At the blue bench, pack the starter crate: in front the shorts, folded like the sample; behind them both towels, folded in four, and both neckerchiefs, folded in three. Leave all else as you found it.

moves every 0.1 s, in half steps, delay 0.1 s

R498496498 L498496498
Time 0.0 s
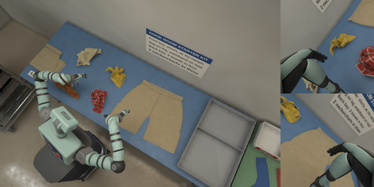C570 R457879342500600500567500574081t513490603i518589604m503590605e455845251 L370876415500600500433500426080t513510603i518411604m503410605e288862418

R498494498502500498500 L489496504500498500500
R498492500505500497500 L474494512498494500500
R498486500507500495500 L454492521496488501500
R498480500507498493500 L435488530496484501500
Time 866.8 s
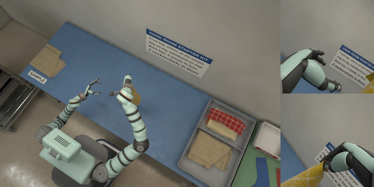C570 R472780373492594533522469593000t513539604i519544606m504536603e493788280 L416841386599508507506517402076t512498604i520394595m503423605e329897336

R500494498498500490500 Li497527510
R500494498496502485500 Li498525507m500505500
R500494498495502483500 Lm500503500
R500494498493500481500 Li500509500m500502500
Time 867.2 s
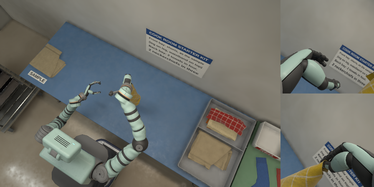C570 R473779373500595531520470593000t513539603i519545606m504536603e491787281 L416841386599509507506517402055t512492604i517421606m503428605e329897336

R500494498493500481500 Li500508500
R500494498495500481500
R500494498495500481500
R500494498495500481500
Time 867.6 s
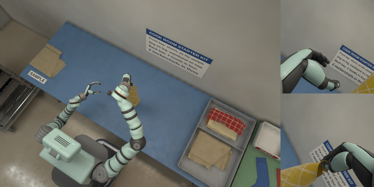C570 R474779373514595526516472595000t513539603i519545606m504536603e488785282 L415841386599508507506517402049t512492604i517430605m503430605e329897336

R500494498495502481500
R498494498493502481500
R500494500493500479500
R500494500495500479500
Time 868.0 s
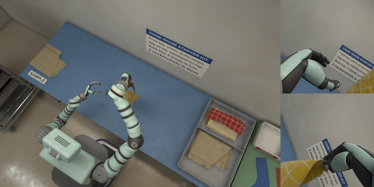C570 R475778373528593521512474596000t513539603i519545606m504536603e485782284 L416841386599508507506517402049t512492604i517430605m503430605e329897336

R498496498495500481500
R498496498495500481500
R500494498493502481500
R500494500495502481500
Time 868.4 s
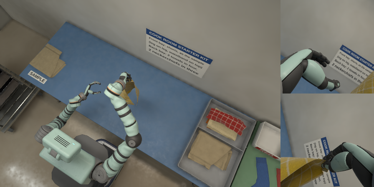C570 R475777373542589518509477597000t513539603i519544606m504536603e483781285 L416841386599508507506517402049t512492604i517430605m503430605e329897336

R498496500495502481500
R498496500495502481500
R500494500495502481500
R500496500495500481500
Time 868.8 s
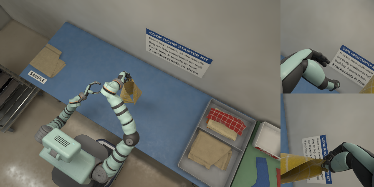C570 R476777374555582513507480598000t513539603i519544606m504536603e480780287 L415841386599508507506517402049t512492604i517430605m503430605e329897336

R498496500495500481500
R498496498495502481500
R498496498495502481500
R500496500495502481500
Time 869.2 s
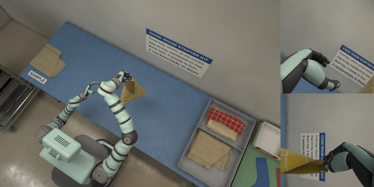C570 R476776374567574509505483598000t513540603i519544606m504536603e477779289 L415841386599508507506517402049t512492604i517430605m503430605e329897336

R500496500495502481500
R500496500495502481500t505530481
R498496500495502481500
R498496500495502481500
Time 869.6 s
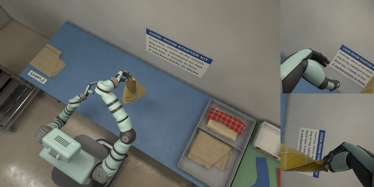C570 R476776375577564506504486599000t513540603i519544606m504536603e475779290 L415841386599508507506517402049t512492604i517430605m503430605e329897336

R498496500495500481500
R500496500495502479500
R498498498495502481500
R498498498494500485500
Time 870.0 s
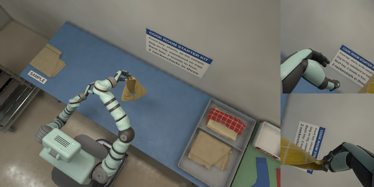C570 R476775375586550502503490599000t513540603i519544606m504536603e473779292 L415841386599508507506517402049t512492604i517430605m503430605e329897336

R500496498496500489500
R500496498
hold
hold
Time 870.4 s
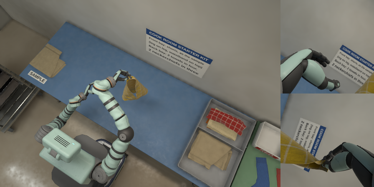C570 R476775376589546501503492600000t513541603i519544606m504536603e472779292 L415841386599508507506517402049t512492604i517430605m503430605e329897336

hold
hold
R501498494
L501496496
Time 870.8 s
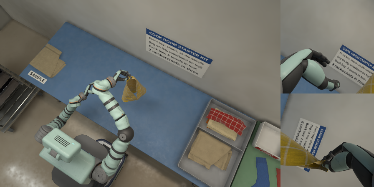C570 R476775376589546501503492600000t513541603i519544606m504536603e472779292 L415841386599508507506517402049t512492604i517430605m503430605e329897336

hold
hold
hold
hold
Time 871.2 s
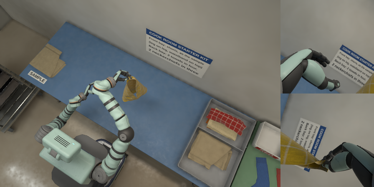C570 R476775375589546501503492600000t513541603i519544606m504536603e472779292 L416841386599508507506517402049t512492604i517430605m503430605e329897336

hold
hold
hold
hold
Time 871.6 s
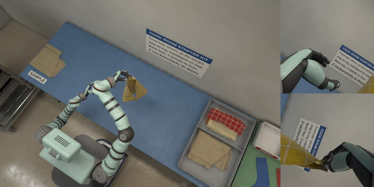C570 R476775375589546501503492600000t513541603i519544606m504536603e472779292 L415841386599508507506517402049t512492604i517430605m503430605e329897336

hold
hold
hold
hold
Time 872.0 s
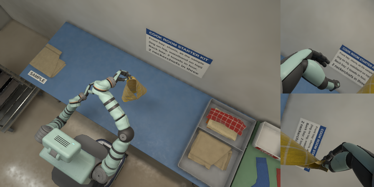C570 R476775375589546501503492600000t513541603i519544606m504536603e472779292 L415841386599508507506517402049t512492604i517430605m503430605e329897336

hold
hold
hold
hold
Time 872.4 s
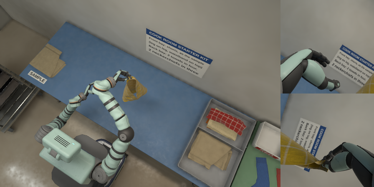C570 R476775375589546501503492600000t513541603i519544606m504536603e472779292 L415841386599508507506517402049t512492604i517430605m503430605e329897336

hold
hold
hold
hold
hold
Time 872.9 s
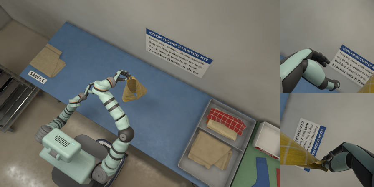C570 R476775375589546501503492600000t513541603i519544606m504536603e472779292 L415841386599508507506517402049t512492604i517430605m503430605e329897336

hold
hold
hold
hold
hold
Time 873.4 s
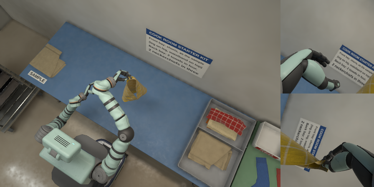C570 R476775375589546501503492600000t513541603i519544606m504536603e472779292 L415841386599508507506517402049t512492604i517430605m503430605e329897336

hold
hold
R501496494498502498500
R501498492495504495500
R502498490489504494500
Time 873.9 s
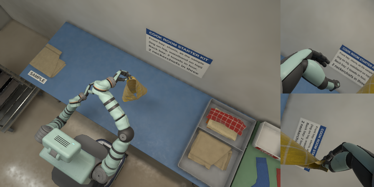C570 R477775375589546500504493600000t513541603i519544606m504536603e472779292 L416841386599508507506517402049t512492604i517430605m503430605e329897336

R502498490485504494500
R502498490485506494500
R502498490485506494500
R500498490485506494500
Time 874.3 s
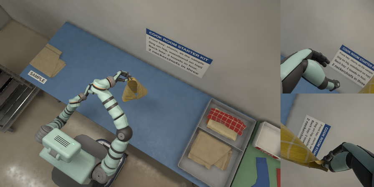C570 R477775374591541493507503600000t513541603i520544606m504536603e470779294 L415841386599508507506517402049t512492604i517430605m503430605e329897336

R499498492487506492500
R499498494487506492500
R501498494487506492500
R501498496493506491500
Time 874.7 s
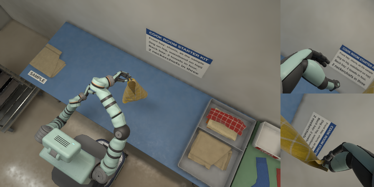C570 R477775372592535484512513598000t513541603i520545606m504536603e466778295 L415841386599508507506517402049t512492604i517430605m503430605e329897336

R499498496500508488500
R499500496502510484500e485498506
R499500496502510484500
R498498498502510486500
